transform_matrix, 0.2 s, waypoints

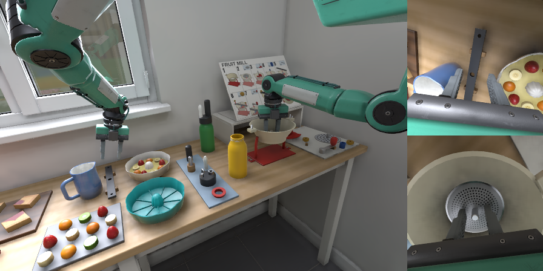R 533 -97 104, 0 0 -100, -35 -94 0, 34. L 620 563 102, -6 30 -95, 20 -93 -30, 46. Base. Camera -135 365 440, 90 -22 -39, -27 -96 -8
right matrix: 0.937 -0.349 -0.003 0.533 -0.349 -0.937 -0.001 -0.097 -0.002 0.002 -1.000 0.104; gripper: 0.034
left matrix: 0.979 0.196 -0.057 0.620 0.204 -0.933 0.296 0.563 0.004 -0.301 -0.953 0.102; gripper: 0.046
base: 0.000 0.000 0.000

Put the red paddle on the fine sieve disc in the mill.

right matrix: 0.937 -0.349 -0.003 0.533 -0.349 -0.937 -0.001 -0.098 -0.002 0.002 -1.000 0.121
left matrix: 0.979 0.196 -0.057 0.620 0.204 -0.933 0.296 0.563 0.004 -0.302 -0.953 0.102
